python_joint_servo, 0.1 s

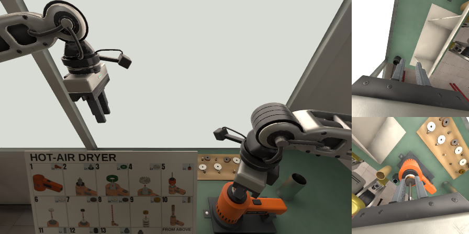R joints 85 41 -89 127 -94 91 18, 328 -118 995, -1 0 -100, 92 -39 -1, 24. L joints 109 59 -91 110 -76 101 -24, 400 260 1131, 0 0 -100, -97 -24 0, 28. Torso joints 471. Base. Head 9 37. Camera 125 14 1358, 79 13 -61, 16 -99 0
right.servo_j([1.478, 0.721, -1.552, 2.210, -1.645, 1.580, 0.313])
right.gripper.move(0.024)
left.servo_j([1.897, 1.035, -1.582, 1.911, -1.322, 1.769, -0.423])
left.gripper.move(0.028)
torso.move(0.471)
base.move(0.000, 0.000, 0.000)
head.move(0.163, 0.651)

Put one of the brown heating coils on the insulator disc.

right.servo_j([1.476, 0.721, -1.553, 2.210, -1.647, 1.578, 0.314])
right.gripper.move(0.034)
